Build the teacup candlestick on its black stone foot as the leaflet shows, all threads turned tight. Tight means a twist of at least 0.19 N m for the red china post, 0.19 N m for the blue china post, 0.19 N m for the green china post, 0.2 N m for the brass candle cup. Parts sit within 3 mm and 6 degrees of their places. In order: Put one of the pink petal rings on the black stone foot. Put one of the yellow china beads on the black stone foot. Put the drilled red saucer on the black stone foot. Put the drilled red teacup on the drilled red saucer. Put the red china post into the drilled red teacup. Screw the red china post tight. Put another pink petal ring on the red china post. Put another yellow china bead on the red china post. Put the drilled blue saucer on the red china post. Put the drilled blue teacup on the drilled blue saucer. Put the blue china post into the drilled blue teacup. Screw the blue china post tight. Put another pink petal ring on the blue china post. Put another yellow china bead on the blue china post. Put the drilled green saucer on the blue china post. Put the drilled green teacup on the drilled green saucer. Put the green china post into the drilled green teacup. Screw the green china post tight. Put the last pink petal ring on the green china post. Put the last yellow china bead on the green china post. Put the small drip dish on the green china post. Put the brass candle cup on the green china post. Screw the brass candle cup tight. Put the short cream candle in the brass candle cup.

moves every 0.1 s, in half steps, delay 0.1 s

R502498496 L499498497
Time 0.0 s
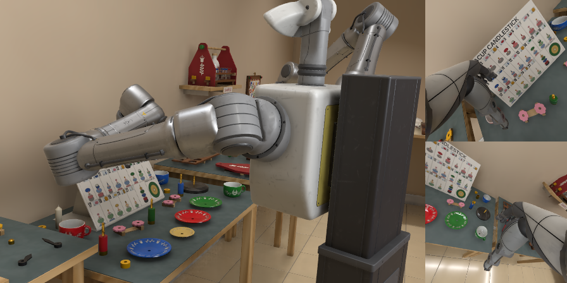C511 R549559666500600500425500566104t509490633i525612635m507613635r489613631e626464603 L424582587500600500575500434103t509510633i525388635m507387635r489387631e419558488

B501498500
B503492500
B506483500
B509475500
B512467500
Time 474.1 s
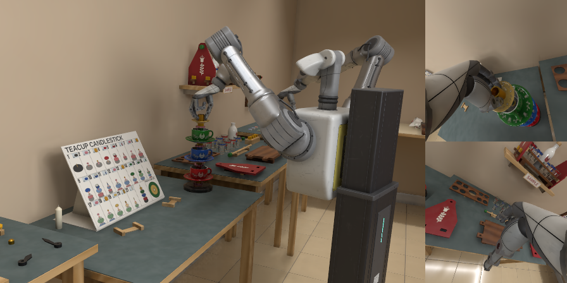C511 R589559778500600500424500565104t509490633i525612635m507613635r489613631e669482705 L488560716500600500600500500019t516467634i526431635m507431634r489456567e505486631

L499504497501574498500t503469488r500499497e444506442
L498504499501560498500t503469488r500499497
L501502498501546498500t503469488r500499497
L501502498501526498500t503469488
Lt503469488r500499498
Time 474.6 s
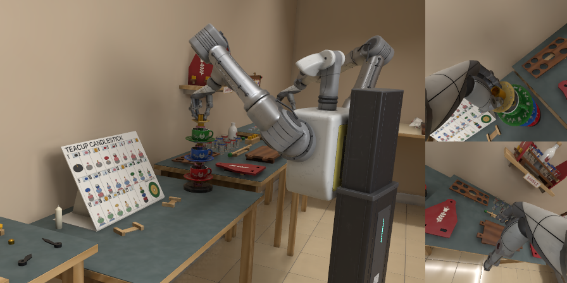C511 R589559778500600500424500565104t509490633i525612635m507613635r489613631e669482705 L488560715500600501586500448019t516467634i526431635m507432635r489455562e493486616

L500504500t503469487
Lt503469487m499514494r500498499
L500504500501504498500t503469487
L500504500501520498500t503469487
L498502499500538500500t503469487
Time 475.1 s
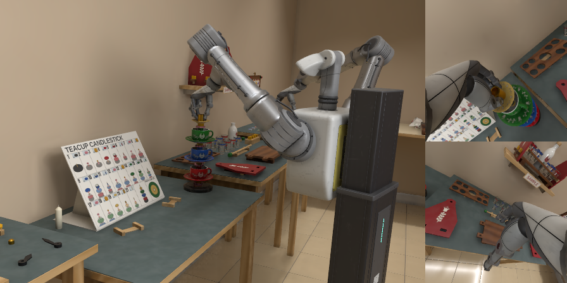C511 R590559778500600500424500565104t509490633i525612635m507613635r489613631e669482705 L488560716501600501584500445018t516466634i526431635m506432635r489453560e491486615

L498502499500546500500t503470488i497516494e468516475
L498502499501546498500t503470488
L498502499499538497500t502470488
L500502500499530497500t502469488
L500502500500520500500t502469488
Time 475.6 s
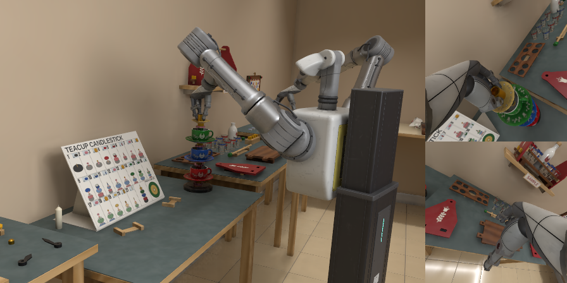C511 R589559778500600500424500565104t509490633i525612635m507613635r489613631e669482706 L488560715501600500559500420019t516467634i526430635m505433634r489453560e484490609

Lt502469488i497518494m501512495
Lt502469488
Lt502469488
Lt502470488
L501498498500500500500t502470488
Lt502470488
Lt502470488
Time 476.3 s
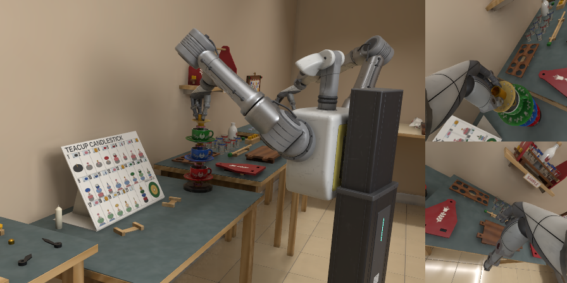C511 R589559778500600500424500565104t509490633i525612635m507613635r489613631e669482706 L488560715500600500554500416018t516466634i526430635m506433634r489453560e482491607

Lt501470488
L502498496500500500500t501470488
Lt501470488
L501498498t501470488
Lt501470488
Lt501473490i497517495m500510496
L503500499t500487496i499508498m500505498
L504502502499500497500t500501500i500500499m501500500
L504504502i500499500m500499500
hold
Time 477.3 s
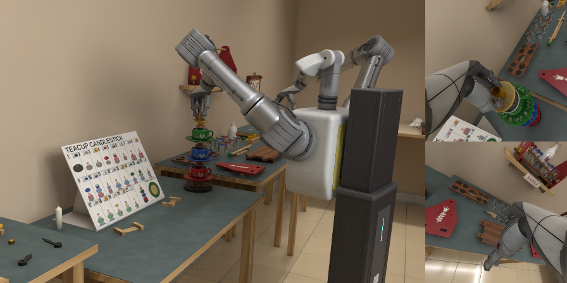C511 R589559778500600500424500565104t509490633i525612635m507613635r489613631e669482705 L488560716500600500554500416021t516468634i526429635m506433635r489453560e482491607

L503502499501500498500t500500499i500499500m500499500
Lt500501500i500498500m500499500
Lt499505500i500495500m500496500r500501502
Lt499505500i500497500m501496499r500502505
Li500499500m501496500r500501506
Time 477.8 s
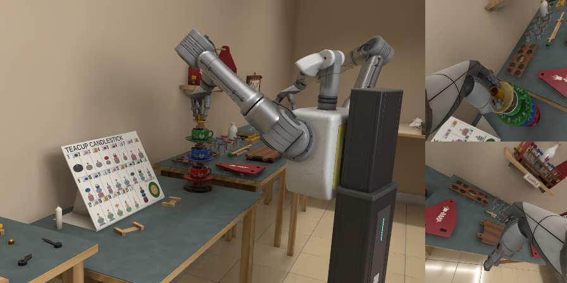C511 R590559778500600500424500565104t509490633i525612635m507613635r489613631e669482705 L489561716501600500554500416029t515472634i526425635m506427635r489454561e482491608

Lt500501500m501498500r500501506
Lr500501505
Lr500502504
Lr500501503
L498498495
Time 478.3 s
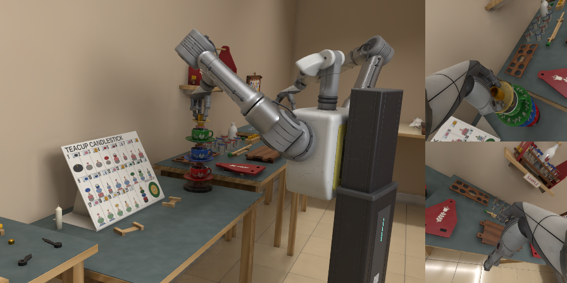C511 R589559778500600500424500565104t509490633i525612635m507613635r489613631e669482705 L488561716501600500554499416033t515474634i526425635m507425635r489456570e482491608

Lr500500501
hold
hold
L501478498t500503500i499497500m500497500
L501458498t499506500i499494500m500494500
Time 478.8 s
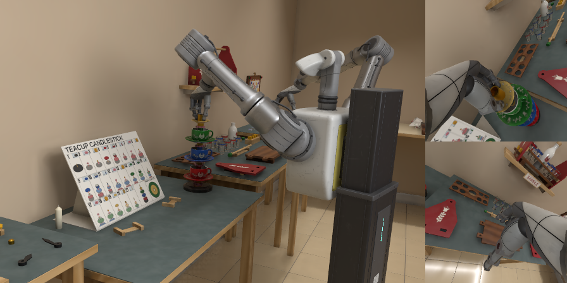C511 R589559778500600500424500565104t509490633i525612635m507613635r489613631e669482705 L488561716501600500554499416033t515474634i526425635m507425635r489456571e482491607

L500438496
L501430494i500496500
L497440492e514480494
L489462486500498500500
L473480466
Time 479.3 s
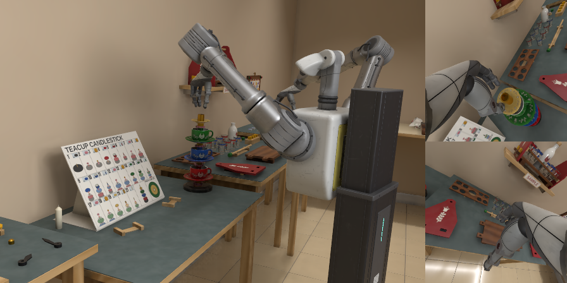C511 R589559778500600500424500565104t509490633i525612635m507613635r489613631e669482705 L488546715501600500554500416045t514480634i525418635m507419635r489456571e485487605

L454492445500496500500
L437500425500494500500e473506434
L429506414e472510423
L428508412500496500500e473516421
L427510413499494502500e475520422
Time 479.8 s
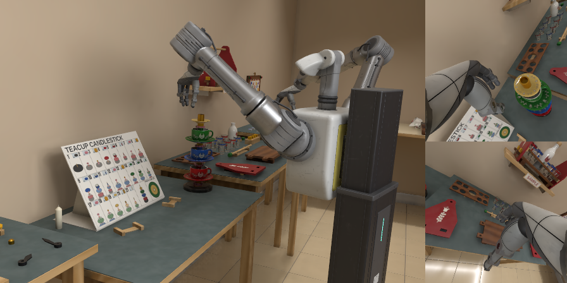C511 R589559778500600500424500565104t509490633i525612635m507613635r489613631e669482705 L473545698501600501557500418045t514480634i525418635m507419635r489456571e480487589

L429510414499494502500e476522425
L427512413498494499500e480524425
L427512413498496499500e485526425
L427512413500496500500e488526427
L428510412499494502500
